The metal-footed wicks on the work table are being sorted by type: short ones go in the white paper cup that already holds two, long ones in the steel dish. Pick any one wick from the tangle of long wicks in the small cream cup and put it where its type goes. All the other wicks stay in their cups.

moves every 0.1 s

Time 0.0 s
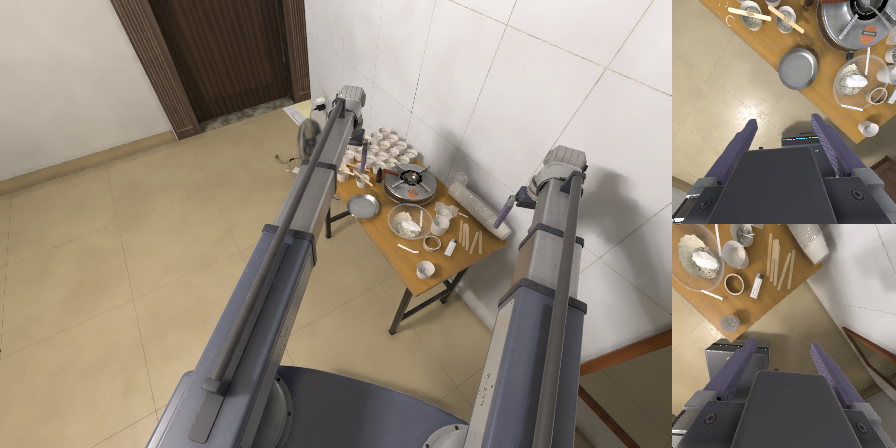C552 R628673383500600500597500474080e615611362 L514673448500600500597500474080e507611424

R500499499500500500496 L500499499
R498499504501500500500 L497499501501500500500
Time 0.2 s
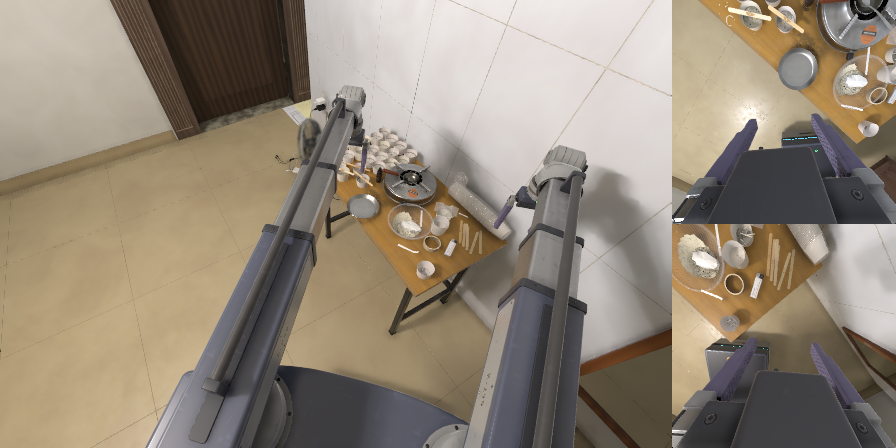C552 R628673383500600500597500474080e615611362 L514673448500600500597500474080e508611424

R496499510504500499485 L492499502503499500500
R492498524508501498500 L483498505506497499500
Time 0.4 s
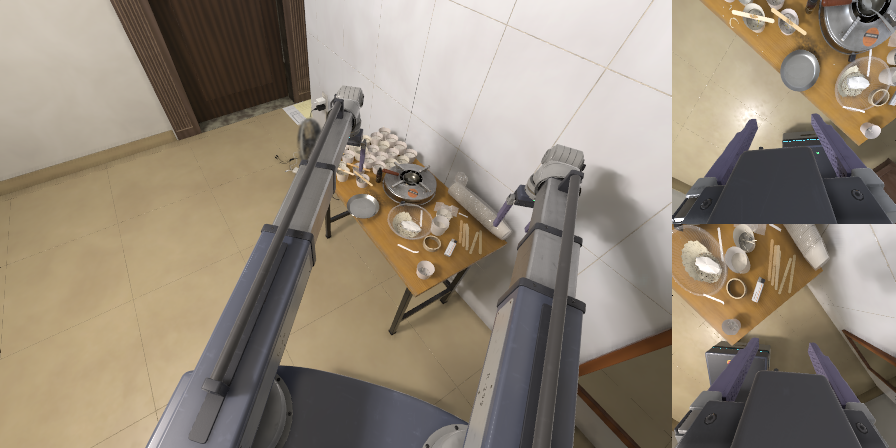C552 R627673386501600503597500474069e614611362 L512673449500600502597501475080e506611423

R488496537513501496481 L473497508510496498500
R486494547516501495500 L467496511512495498500
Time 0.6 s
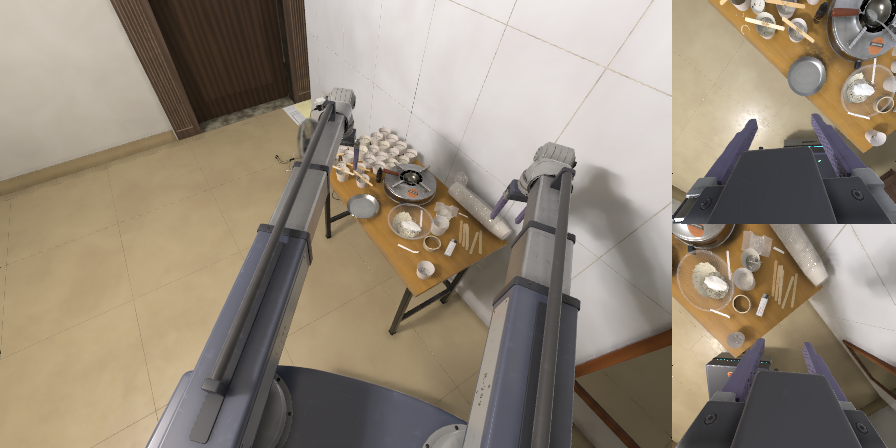C552 R624673395504599513596500474054e611611364 L506673451502599510598501478080e501611421

R485492550517501495487 L464495512513495498500
R485489551517501495500 L465493512513494498500
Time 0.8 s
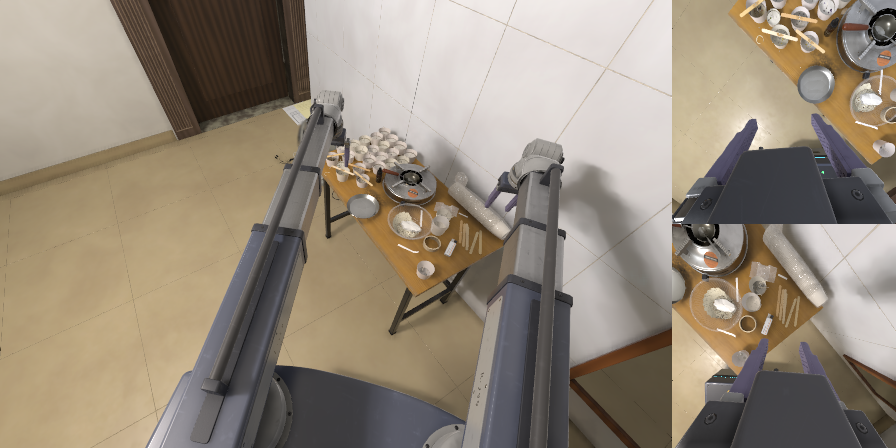C552 R622671405507597524596499473043e607611367 L499672453502598519598501482080e495611417

R485487550517501495487 L465492512514494498500
R485485550518501495500 L464491512514494499500
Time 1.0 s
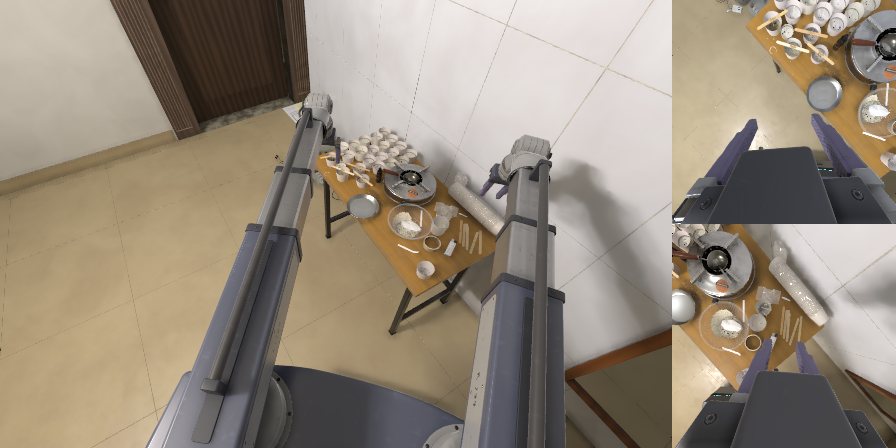C552 R619669416511593535596499472032e603611370 L492671456503596528599501487080e488611414

R485483550518501496487 L465490512513495499500
R485480550517501496500 L465489511513495498500
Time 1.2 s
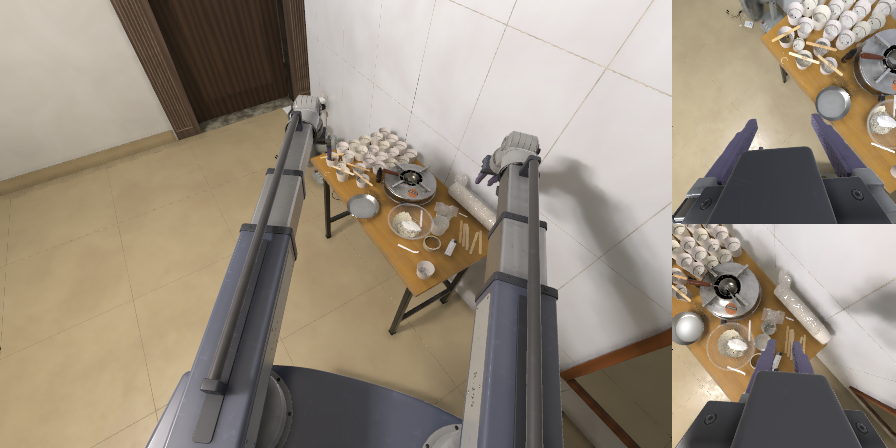C552 R616666426514588546596500471022e599611373 L485669459503593537600501490080e482611411

R485479550517501495494 L465487511513495498500
R488480541515501496500 L470488509511495499500
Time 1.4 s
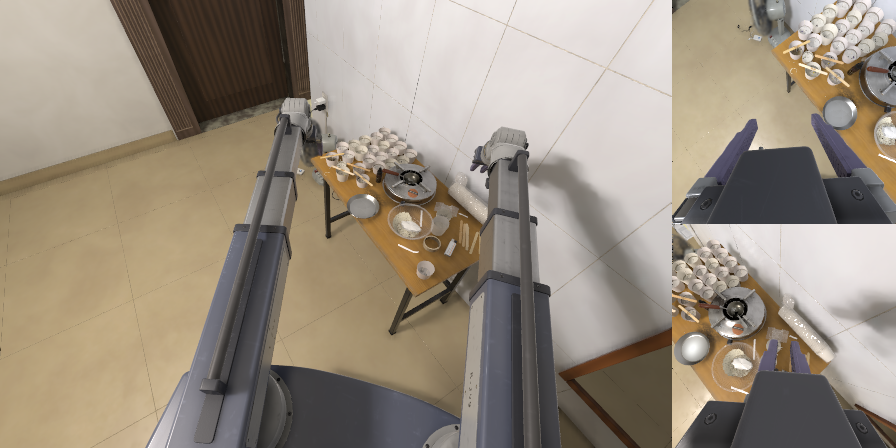C552 R613662437518581555596500470018e595611377 L478667461503589545600500494080e476611408

R492485528510501497500 L480491507508497499500
R496491515506501498500 L490494503505498500500
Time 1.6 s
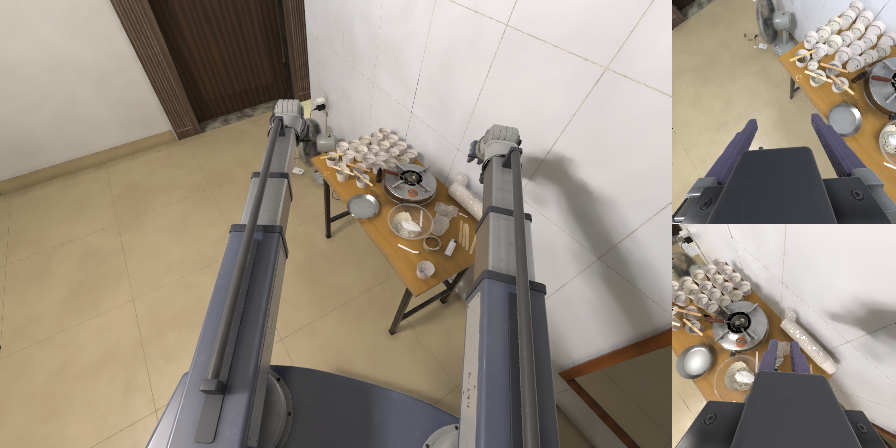C552 R611659442519578560595500470018e592611379 L474665462502587549600500496080e472611407

R498495505 L496497501
hold
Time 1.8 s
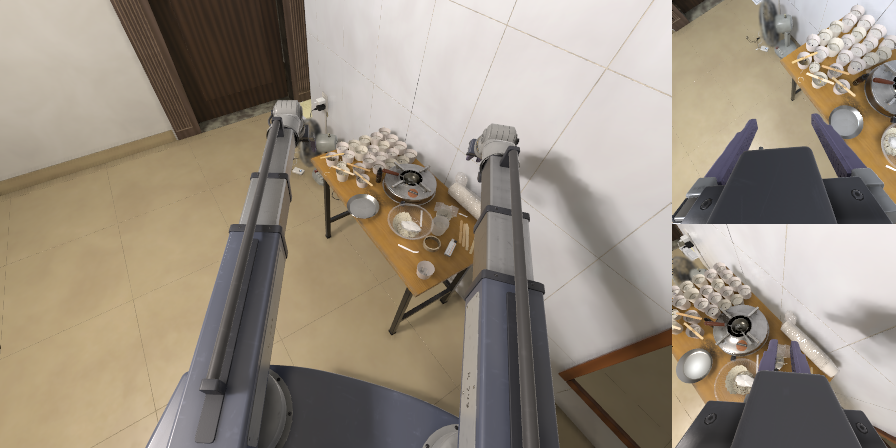C552 R611659442520577561595500469018e591611380 L474665462502587550600500497080e472611406

hold
L500499499
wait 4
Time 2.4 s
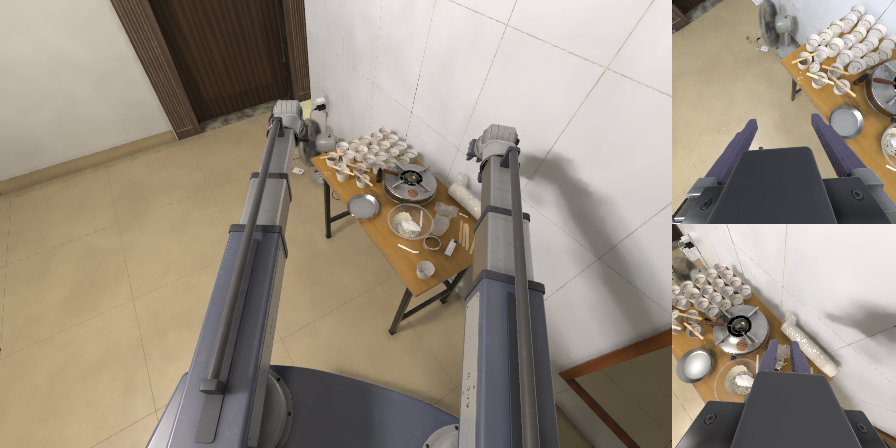C552 R611659442520577561595500469018e591611380 L474665462501587550600500497080e472611406

hold
R500502499e501503499 L500502499e499503500
R500506499e501508499 L500506499e499508500
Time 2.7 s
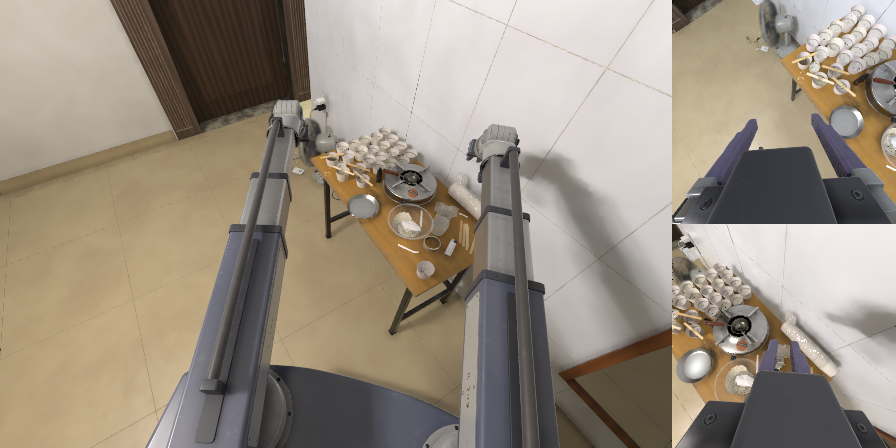C552 R611659442520577561595500469018e591611380 L474665462502587550600500497080e472611406

R500512499e501513499 L500512499e499513500
R500516499e501518499 L500516500e499518500
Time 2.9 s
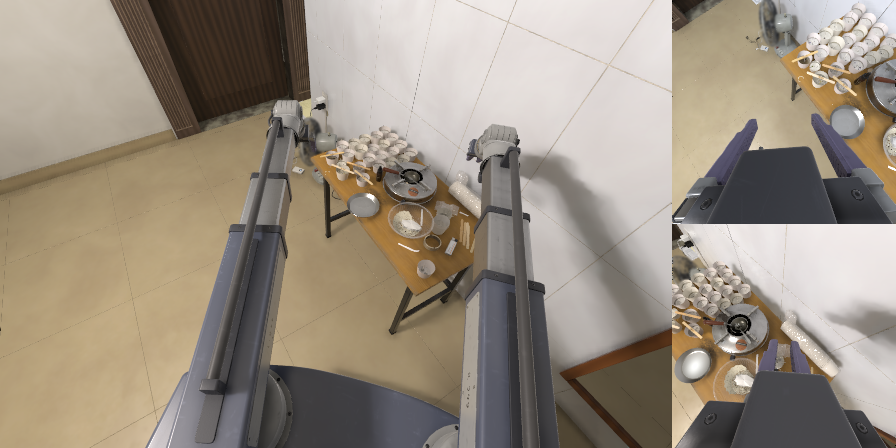C552 R611659442520577561595500469018e591611380 L474665462502587550600500497080e472611406

R500521499e501521500 L500521500e499521502
R500525499e502523502 L500526500e499523503
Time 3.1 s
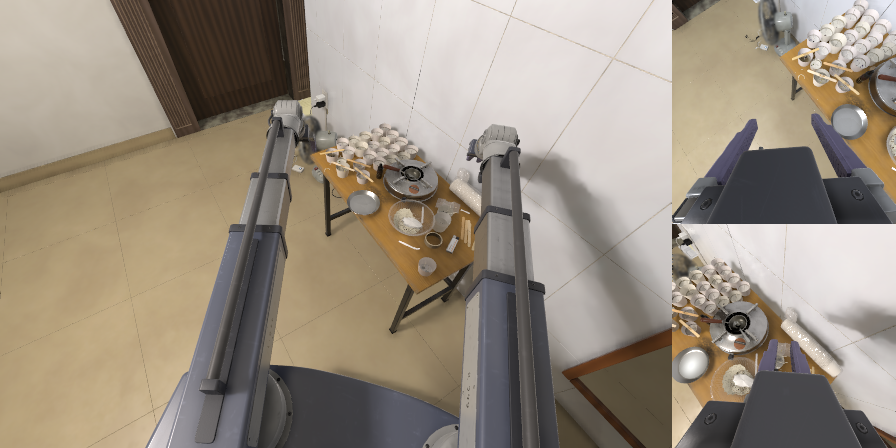C552 R611659442520577561595500469018e591611380 L474665462502587550600500497080e472611406

R500529500e502524504 L500530499e499524505
R500529500e502524504 L500529499e499524504
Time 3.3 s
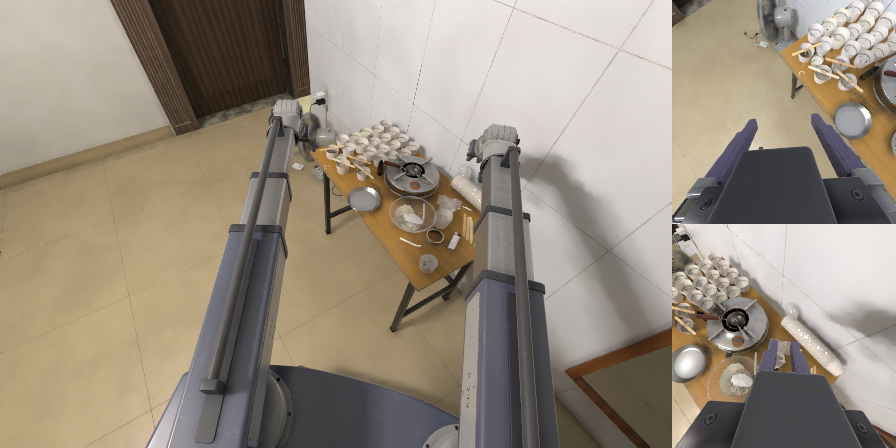C552 R611659442520577560595500469018e591611380 L474665462502587549600500497080e472611407

R500526500e501523501 L500527499e499523501
R500526499e501523500 L500527499e499523501
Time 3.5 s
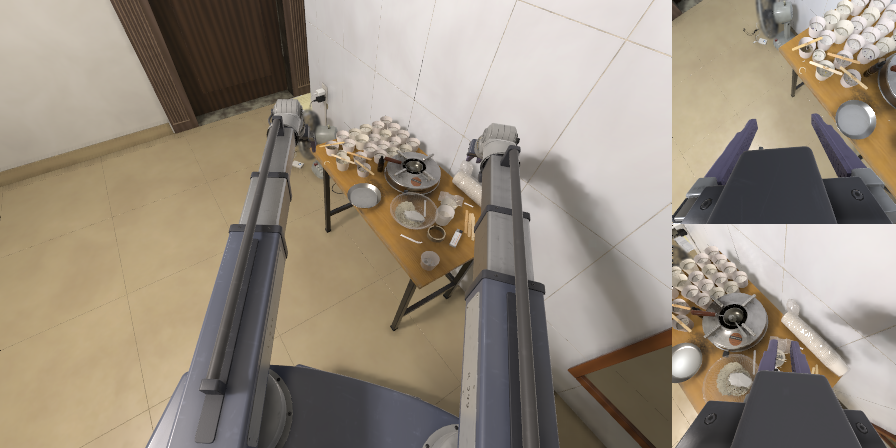C552 R611660442519578560595500469018e591612381 L474666462502588548600500497080e472612407

R500525499e501523500 L500526500e499523501
R500526499e501524500 L500527500e499524501
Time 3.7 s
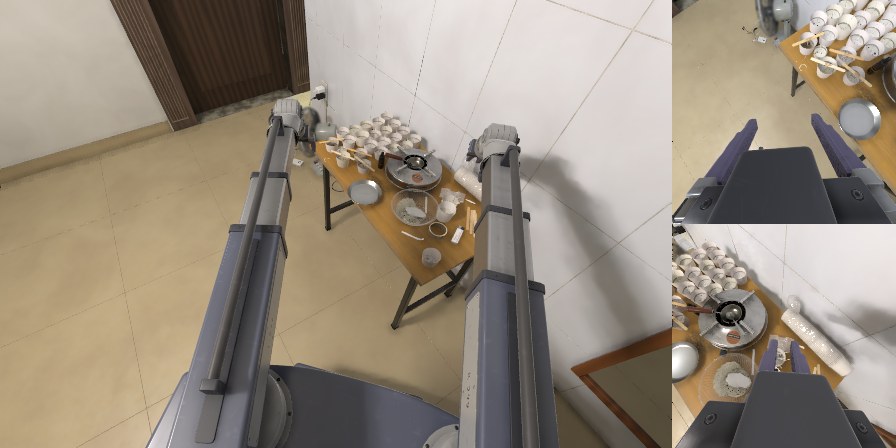C552 R611659442519578560595500469018e591611381 L474666462502588548600500497080e472611407

R500526499e501524500 L500526499e499524500
R500525500e501524500 L500526499e500524500
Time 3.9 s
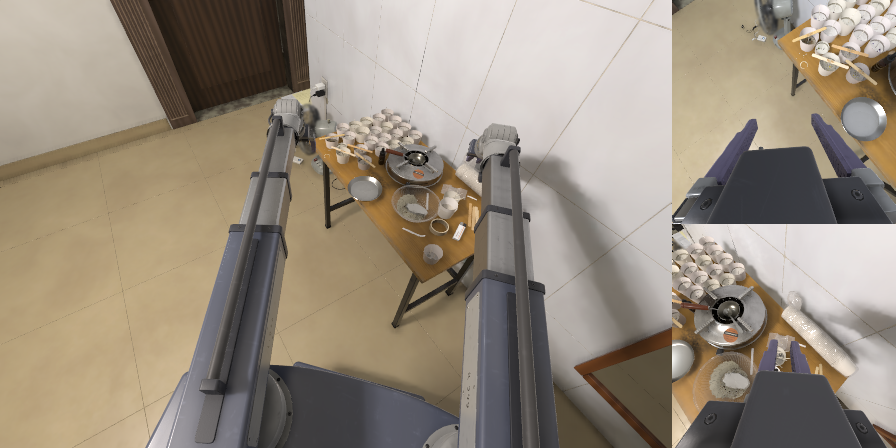C552 R611659442519578560595500469018e591612380 L474666462502588548600500497080e472612407

R500525500e501523500 L500526499e500523500
R500527499e501524501 L500528500e500524502
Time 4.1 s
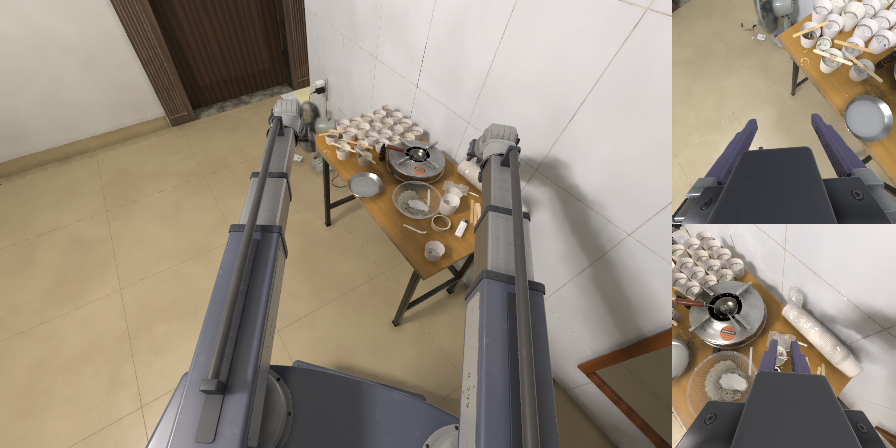C552 R611659442520578560595500469018e591612381 L474665462501587549600500497080e472612407

R500526499e501523500 L500527500e500523502
R500525499e501524500 L500526500e499524500
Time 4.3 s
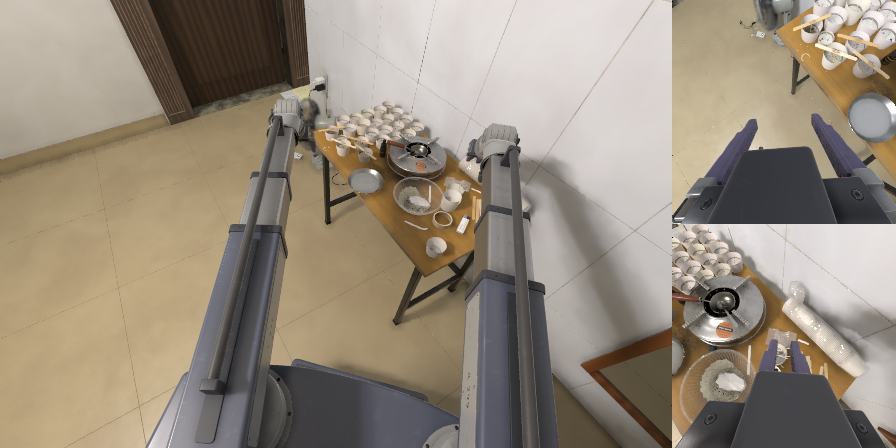C552 R611660442519578560595500469018e592612381 L474666462501588548600500497080e472612407

R500525500e501523500 L500526499e499523500
R500525500e501523501 L500526499e499523500
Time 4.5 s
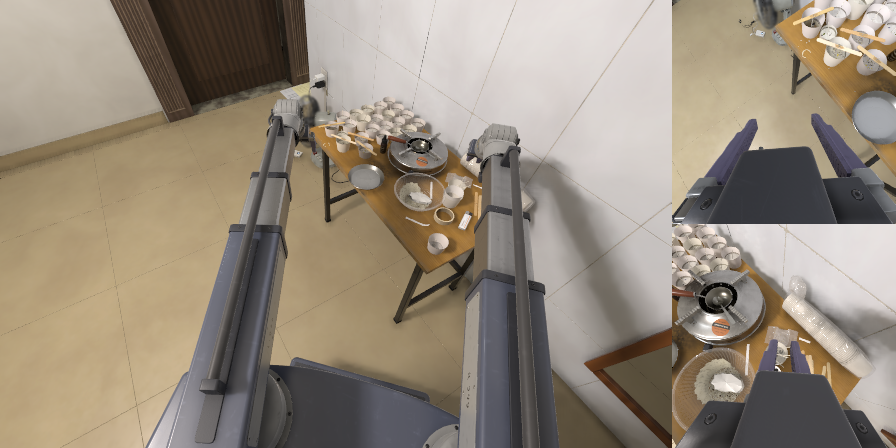C552 R611659442520578560595500469018e591612380 L474665462502587549600500497080e472612407

R500526500e501523501 L500527499e500523501
R500526499e501524500 L500527499e500524501
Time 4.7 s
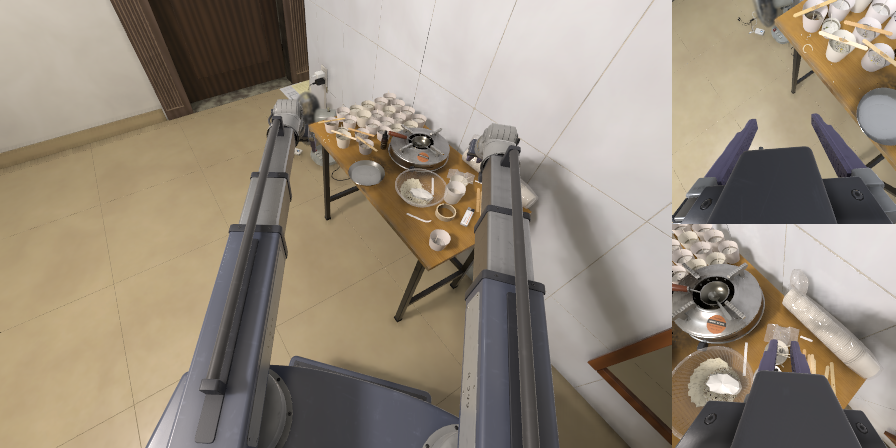C552 R611659442520578560595500469018e592611381 L474666462502587549600500497080e472611407

R500525499e501523500 L500526500e500523501
R500524499e500523499 L500525500e500523500
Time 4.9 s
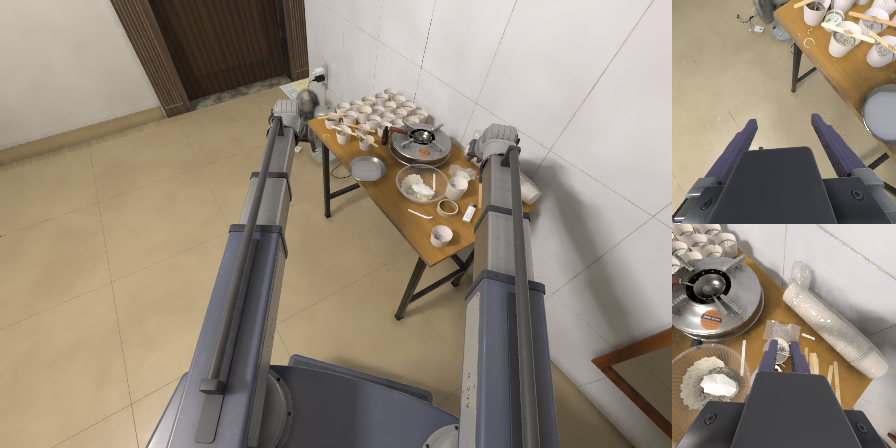C552 R611659442520578560595500469018e591612380 L474666462501587548600500497080e472612407

R500521500e500523498 L500522500e499523498
R500517500e500521497 L500518499e499521496
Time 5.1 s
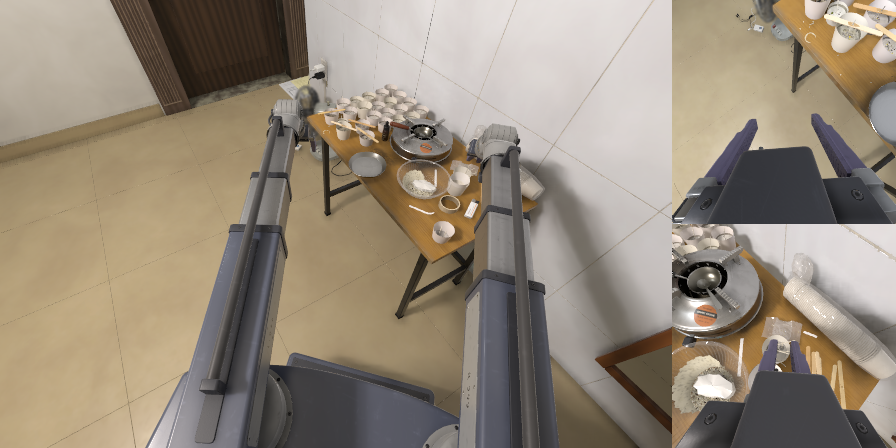C552 R611659442520577561595500469018e591611380 L474665462502587549600500497080e472611406

R500511499e500514498 L500511499e499514498
R500504499e500506499 L500504499e500506500
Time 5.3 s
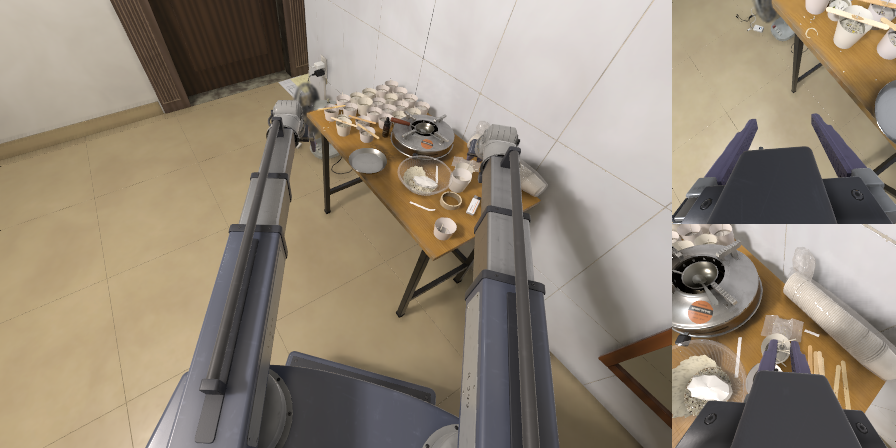C552 R611659442520577561595500469018e591611380 L474665462502587550600500497080e472611406

hold
hold
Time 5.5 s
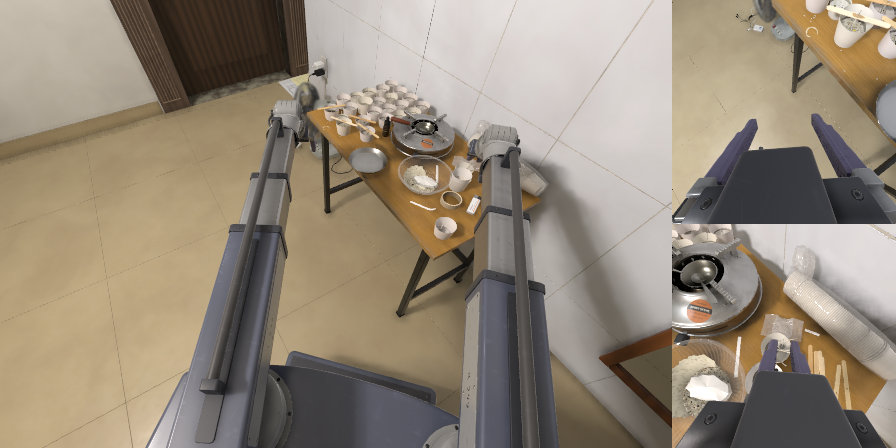C552 R611659442520577561595500469018e591611380 L474665462502587550600500497080e472611406

R500501501499500501500
R500504502497499501500
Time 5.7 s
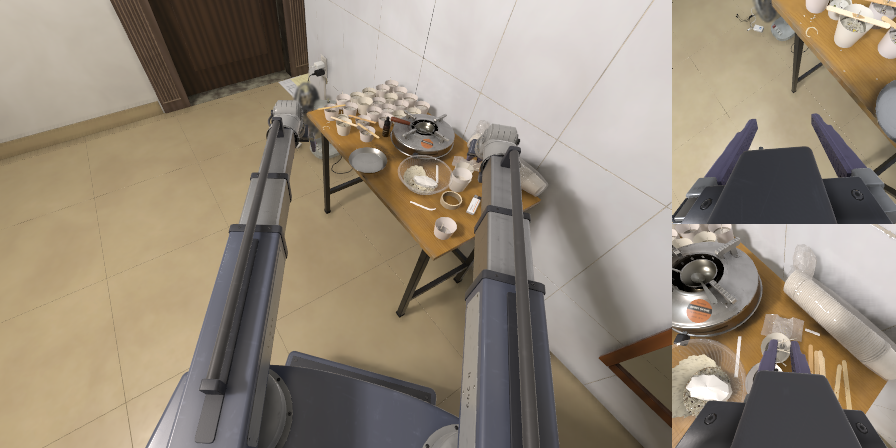C552 R611659442519577560595500469018e591611380 L474665462502587550600500497080e472611406

R501508504494499502500
R502511506491500503500
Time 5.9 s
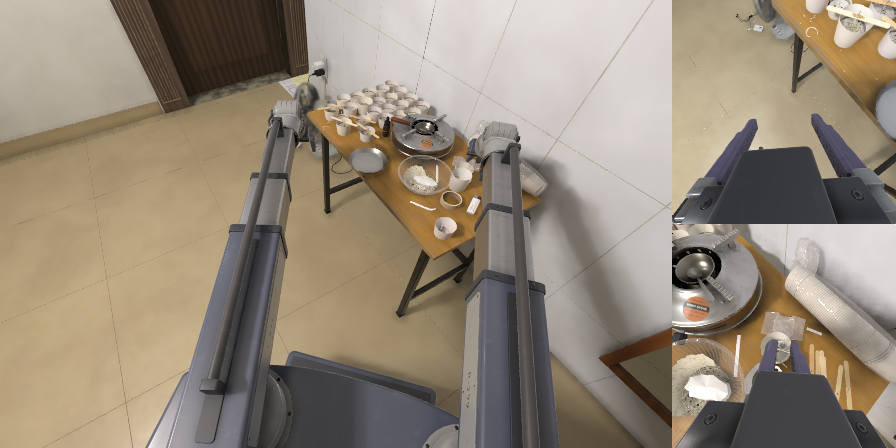C552 R612661443518581557595500470018e592611383 L474665462502587550600500497080e472611406

R502513508489500504500
R502512507489500504500
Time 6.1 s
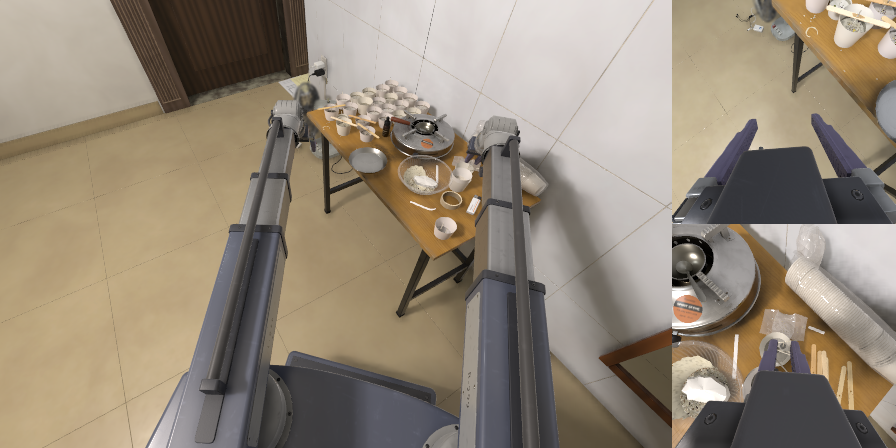C552 R612664445515585550595500470018e594611388 L474665462502587550600500497080e472611406

R501508505492500503500
R501504503495500501500
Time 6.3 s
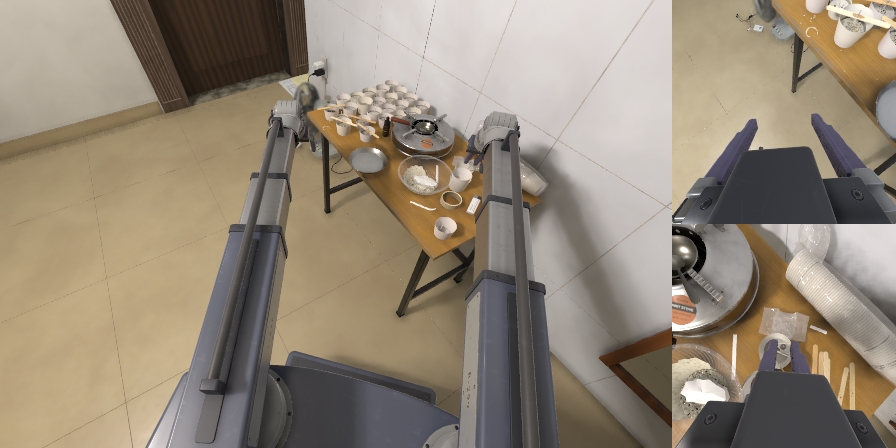C552 R612666446514588546595501470018e596611393 L474665462502587550600500497080e472611406

R500502501
R500500500499500500500
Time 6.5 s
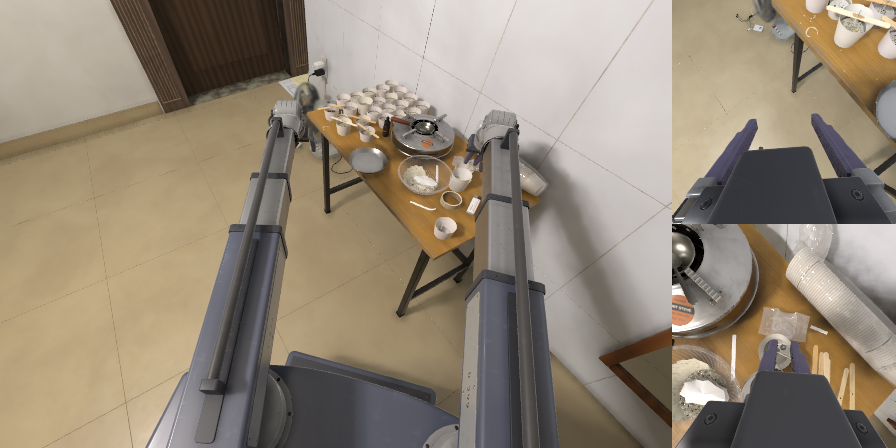C552 R612666446514588545595500470018e596611394 L474665462502587550600500497080e472611406

hold
R500499499500500500482
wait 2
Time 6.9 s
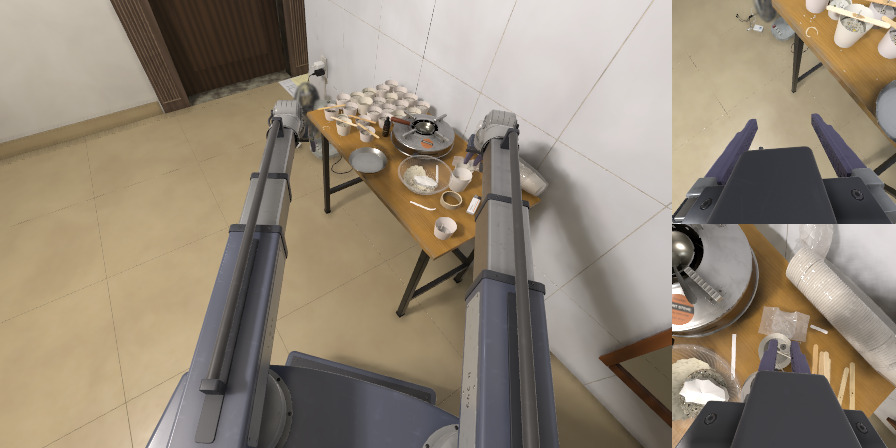C552 R612666446514589544595500470018e596611394 L474665462502587550600500497080e472611406

R500499500
hold
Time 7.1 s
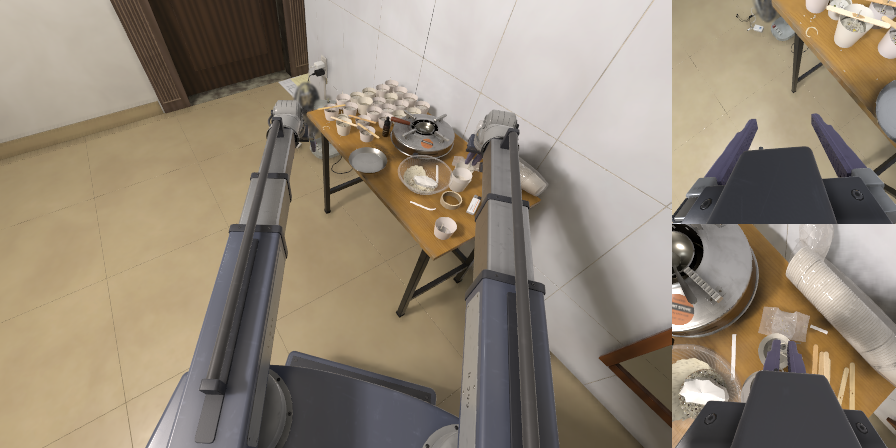C552 R612666446514589544595500470005e596611394 L474665462502587550600500497080e472611406

hold
hold
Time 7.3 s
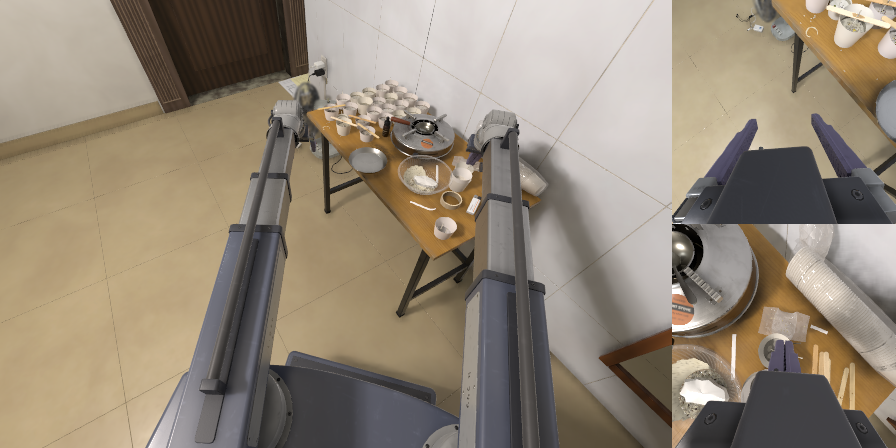C552 R612666446514589544595500470001e596611395 L474665462502587550600500497080e472611406

hold
R499498498501500500500
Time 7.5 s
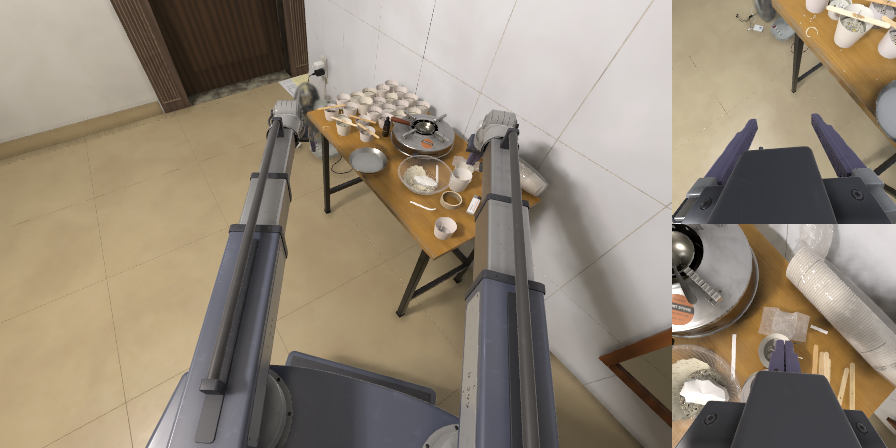C552 R612666446514589544595500470001e596611395 L474665462502587550600500497080e472611406

R499496497503500500500
R499495496503500499500
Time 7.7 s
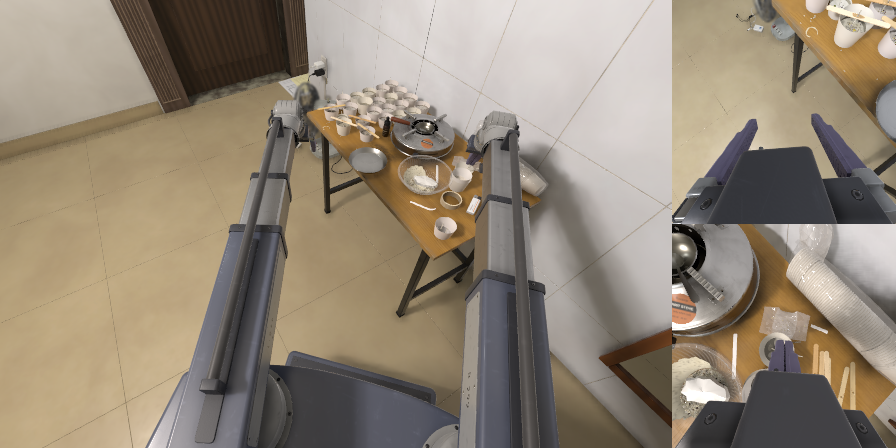C552 R612666446514588545595501470001e596611393 L474665462502587550600500497080e472611406

R500496497502500499500
hold
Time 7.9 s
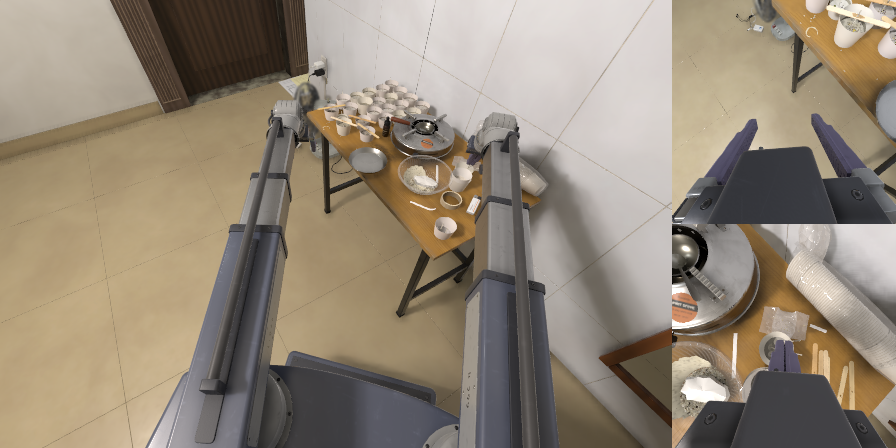C552 R612665445515587547595500470001e595611392 L474665462502587550600500497080e472611406

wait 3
R500497500 L500497500
R500490500e500492500 L500490500e499492500
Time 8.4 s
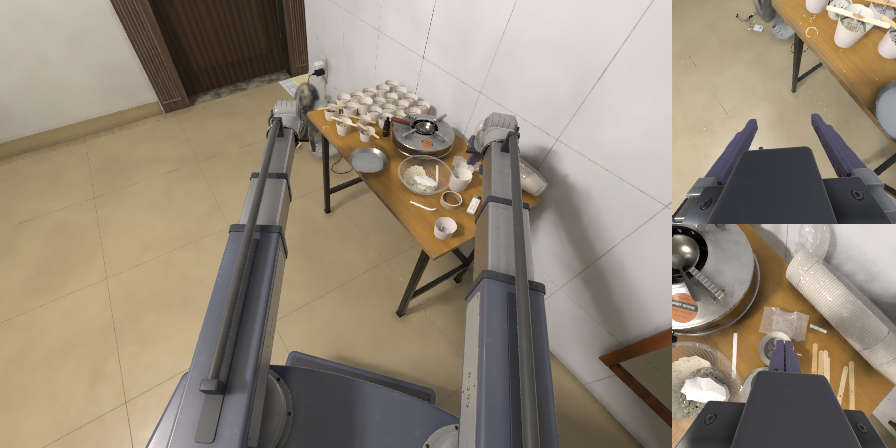C552 R612665445515587547595500470001e595611392 L474665462502587550600500497080e472611406

R500481500e500483500 L500481500e499483500
R500473499e500477498 L500474499e499477498
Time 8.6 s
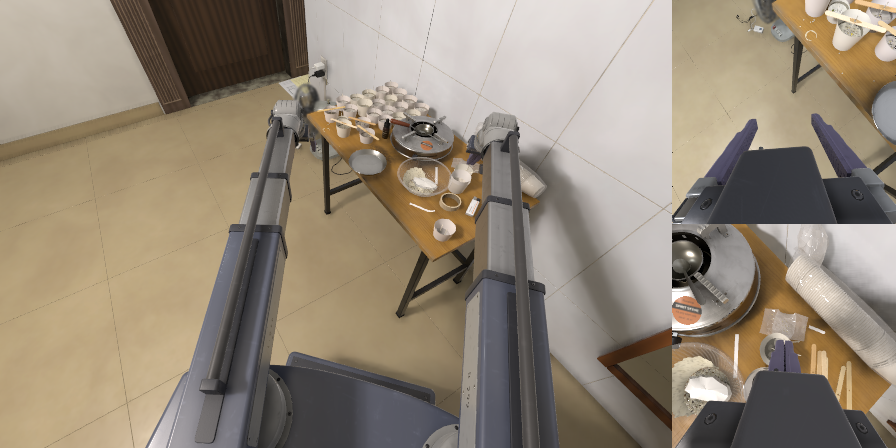C552 R612665445515587547595500470001e595609392 L474665462502587550600500497080e472609406

R500470499e499476496 L500470499e499476496
R500468499e499476495 L500468499e499476495
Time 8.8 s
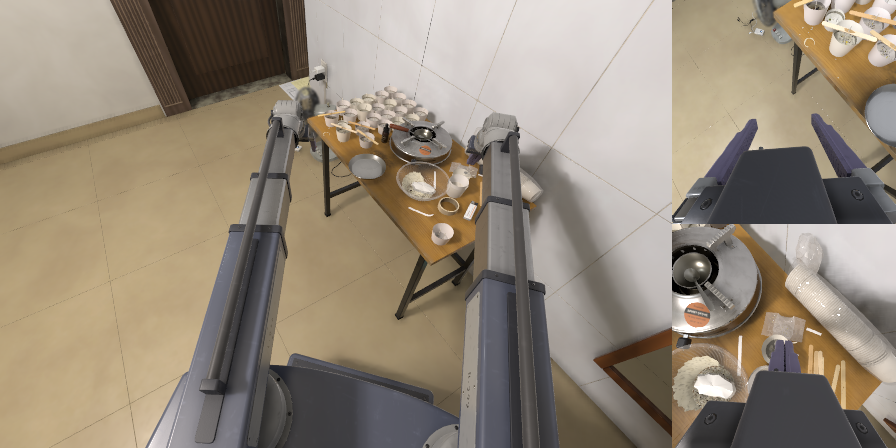C552 R612665445515587548595500470001e595611391 L474665462502586551600500497080e472611405

R500469500e499476497 L500469500e499476497
R500473500e500477500 L500474500e500477501
